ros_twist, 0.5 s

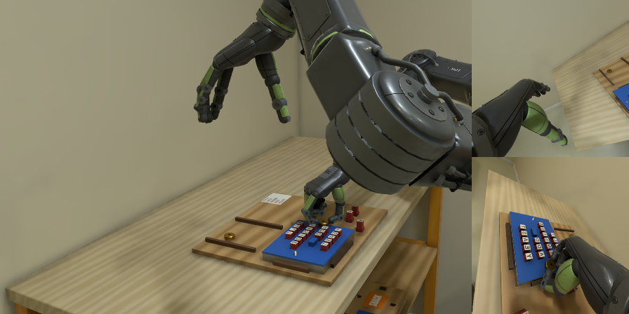R 420 -104 39, 3 13 -99, 72 68 11, 11, tips 18 28 107, 17 65 108, 6 43 74, -10 40 66, -21 39 59. L 443 253 369, 0 0 -100, -100 0 0, 96, tips 15 12 123, 21 -106 124, 4 -106 125, -13 -107 122, -28 -104 102. Base. Camera 147 936 515, 40 -87 -27, -91 -41 -5

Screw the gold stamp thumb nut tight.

right_twist: {linear: {x: 0.001, y: 0.001, z: 0.000}, angular: {x: 0.03, y: 0.20, z: -1.46}}
right_gripper: {position: 0.000}
right_thumb: {thumb_x: 0.000, thumb_y: 0.010, thumb_z: -0.006}
right_index: {index_x: 0.003, index_y: -0.012, index_z: -0.004}
right_middle: {middle_x: 0.000, middle_y: 0.000, middle_z: -0.012}
right_ring: {ring_x: 0.000, ring_y: -0.001, ring_z: -0.010}
right_little: {little_x: 0.001, little_y: 0.001, little_z: -0.008}
left_twist: {linear: {x: 0.000, y: 0.001, z: 0.000}, angular: {x: 0.00, y: 0.00, z: 0.00}}
left_gripper: {position: 0.096}
left_thumb: {thumb_x: 0.000, thumb_y: 0.000, thumb_z: 0.000}
left_index: {index_x: 0.000, index_y: 0.000, index_z: 0.000}
left_middle: {middle_x: 0.000, middle_y: 0.000, middle_z: 0.000}
left_ring: {ring_x: 0.000, ring_y: 0.000, ring_z: 0.000}
left_little: {little_x: 0.000, little_y: 0.000, little_z: 0.000}
cmd_vel: {linear: {x: 0.000, y: 0.000}, angular: {z: 0.000}}
